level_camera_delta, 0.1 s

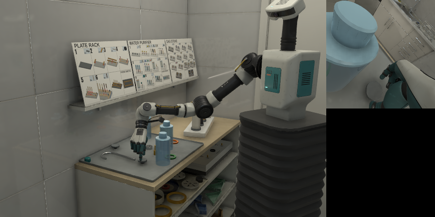R -105 609 1493, 0 100 0, -15 0 -99, 37, tips 15 11 124, 15 83 126, 6 44 74, -10 41 66, -22 38 59. Base. Camera 654, 0 24 97, 100 0 0

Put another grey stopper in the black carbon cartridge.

R500513500500500500499t500500500i500501500m500500500r500500499l500500500 B500500500
